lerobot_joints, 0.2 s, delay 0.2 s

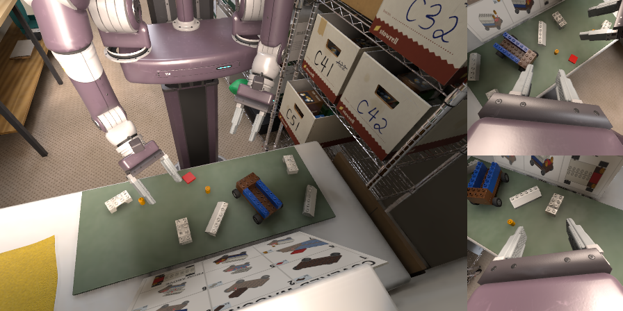R joints 17 16 74 92 -47 -49 173, 421 -170 89, 63 38 -67, 56 -82 6, 80. L joints -7 -5 61 120 140 36 4, 357 67 174, 46 -44 -77, -69 -72 -1, 47. Torso joints 851. Base. Camera 772 -114 645, -58 22 -79, 30 95 5
{"right_j1.pos": 16.9, "right_j2.pos": 16.4, "right_j3.pos": 73.7, "right_j4.pos": 92.1, "right_j5.pos": -46.7, "right_j6.pos": -49.2, "right_j7.pos": 173.3, "right_grip.pos": 86, "left_j1.pos": -7.0, "left_j2.pos": -4.9, "left_j3.pos": 60.6, "left_j4.pos": 119.6, "left_j5.pos": 139.8, "left_j6.pos": 35.9, "left_j7.pos": 4.2, "left_grip.pos": 50, "t1.pos": 851.3, "forward.pos": 0.0, "left.pos": 0.0, "turn_left.pos": 0.0}

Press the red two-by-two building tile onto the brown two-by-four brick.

{"right_j1.pos": 43.1, "right_j2.pos": 29.0, "right_j3.pos": 62.7, "right_j4.pos": 94.8, "right_j5.pos": -66.3, "right_j6.pos": -54.7, "right_j7.pos": 172.3, "right_grip.pos": 86, "left_j1.pos": -21.1, "left_j2.pos": 9.3, "left_j3.pos": 67.3, "left_j4.pos": 103.6, "left_j5.pos": 144.1, "left_j6.pos": 45.4, "left_j7.pos": -0.2, "left_grip.pos": 50, "t1.pos": 848.8, "forward.pos": -0.1, "left.pos": -0.1, "turn_left.pos": 0.0}
